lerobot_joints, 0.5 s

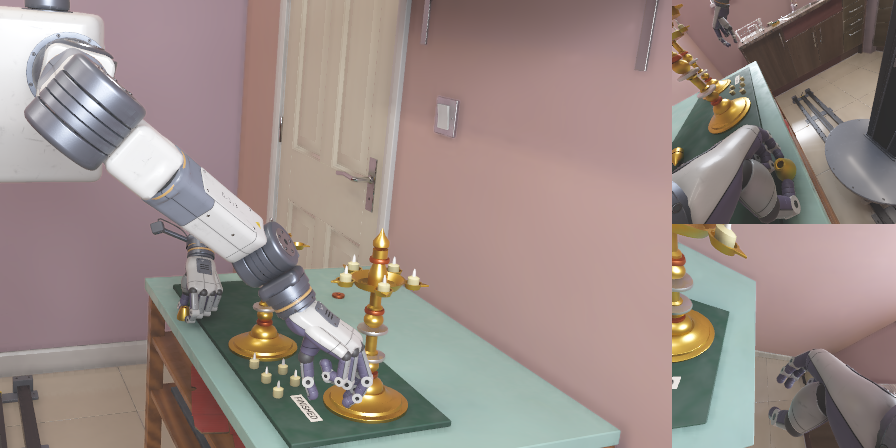R joints 79 98 -119 115 24 -40 87, 378 -521 933, 0 0 -100, 86 -50 0, 34, tips 15 22 124, 24 71 125, 6 72 126, -10 40 66, -21 39 60. L joints 38 47 -82 96 92 -46 -55, 337 131 796, -22 0 -97, -1 100 0, 16, tips 17 -23 106, 17 -66 108, 7 -43 74, -10 -40 66, -21 -39 60. Torso joints 825. Base. Camera -83 -1474 1440, 41 88 -24, 91 -40 8
{"right_j1.pos": 78.6, "right_j2.pos": 98.1, "right_j3.pos": -118.6, "right_j4.pos": 115.5, "right_j5.pos": 23.9, "right_j6.pos": -40.1, "right_j7.pos": 87.2, "right_grip.pos": 35, "right_thumb_x.pos": 15.0, "right_thumb_y.pos": 22.4, "right_thumb_z.pos": 124.5, "right_index_x.pos": 23.7, "right_index_y.pos": 71.1, "right_index_z.pos": 125.3, "right_middle_x.pos": 6.2, "right_middle_y.pos": 71.8, "right_middle_z.pos": 125.6, "right_ring_x.pos": -9.9, "right_ring_y.pos": 40.4, "right_ring_z.pos": 65.9, "right_little_x.pos": -21.5, "right_little_y.pos": 39.0, "right_little_z.pos": 59.6, "left_j1.pos": 37.9, "left_j2.pos": 47.1, "left_j3.pos": -82.3, "left_j4.pos": 95.8, "left_j5.pos": 92.2, "left_j6.pos": -45.6, "left_j7.pos": -55.1, "left_grip.pos": 17, "left_thumb_x.pos": 17.4, "left_thumb_y.pos": -23.2, "left_thumb_z.pos": 106.3, "left_index_x.pos": 17.4, "left_index_y.pos": -65.6, "left_index_z.pos": 107.9, "left_middle_x.pos": 6.6, "left_middle_y.pos": -43.3, "left_middle_z.pos": 73.7, "left_ring_x.pos": -9.6, "left_ring_y.pos": -40.3, "left_ring_z.pos": 66.3, "left_little_x.pos": -21.5, "left_little_y.pos": -39.1, "left_little_z.pos": 59.9, "t1.pos": 825.0, "forward.pos": 0.0, "left.pos": 0.0, "turn_left.pos": 0.0}

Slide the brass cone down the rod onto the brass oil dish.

{"right_j1.pos": 78.6, "right_j2.pos": 98.0, "right_j3.pos": -118.5, "right_j4.pos": 115.4, "right_j5.pos": 24.1, "right_j6.pos": -40.1, "right_j7.pos": 87.1, "right_grip.pos": 35, "right_thumb_x.pos": 15.1, "right_thumb_y.pos": 21.9, "right_thumb_z.pos": 124.5, "right_index_x.pos": 23.7, "right_index_y.pos": 71.7, "right_index_z.pos": 125.3, "right_middle_x.pos": 6.3, "right_middle_y.pos": 72.0, "right_middle_z.pos": 125.6, "right_ring_x.pos": -9.9, "right_ring_y.pos": 40.5, "right_ring_z.pos": 66.0, "right_little_x.pos": -21.3, "right_little_y.pos": 38.9, "right_little_z.pos": 59.6, "left_j1.pos": 37.7, "left_j2.pos": 47.1, "left_j3.pos": -82.4, "left_j4.pos": 95.6, "left_j5.pos": 92.3, "left_j6.pos": -45.5, "left_j7.pos": -55.3, "left_grip.pos": 0, "left_thumb_x.pos": 17.4, "left_thumb_y.pos": -30.8, "left_thumb_z.pos": 104.3, "left_index_x.pos": 18.7, "left_index_y.pos": -57.9, "left_index_z.pos": 104.9, "left_middle_x.pos": 6.6, "left_middle_y.pos": -43.3, "left_middle_z.pos": 70.7, "left_ring_x.pos": -9.6, "left_ring_y.pos": -40.3, "left_ring_z.pos": 63.8, "left_little_x.pos": -21.0, "left_little_y.pos": -39.1, "left_little_z.pos": 57.4, "t1.pos": 824.8, "forward.pos": 0.0, "left.pos": 0.0, "turn_left.pos": 0.0}
